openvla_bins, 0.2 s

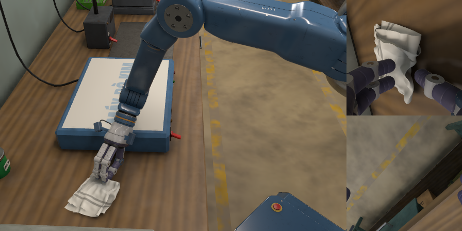R 274 -365 1368, 0 76 65, -73 44 -52, 126, tips 0 -75 146, 12 74 147, -12 74 147. L -184 163 907, -33 94 -3, 31 13 94, 22, tips 0 21 145, 12 -18 146, -12 -19 147. Camera 1549, 1 -76 -65

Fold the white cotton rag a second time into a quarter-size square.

128 128 128 128 128 128 255 128 128 128 128 128 128 128 128 128 131 119 128 128 128 128 47 128 127 128 128 128 128 128 128 128
